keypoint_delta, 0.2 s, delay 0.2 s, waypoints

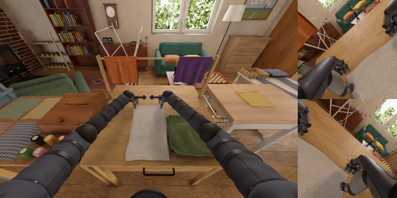R 101 598 601, 0 100 2, -6 -2 100, 36, tips 15 21 124, 21 72 126, 4 73 125, -12 73 121, -27 75 109. L -110 598 599, 1 100 2, -8 2 -100, 36, tips 15 -21 124, 21 -72 125, 4 -72 125, -13 -73 122, -28 -75 110. Base. Head 0 41. Camera 1439, 0 66 75, 100 0 0

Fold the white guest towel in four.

R500521499500501495499500504t500500500i500500500m500500500r500500500l499500501 L498521496501501504501501495t500501501i500500500m500499501r500501500l500501500 B500500500
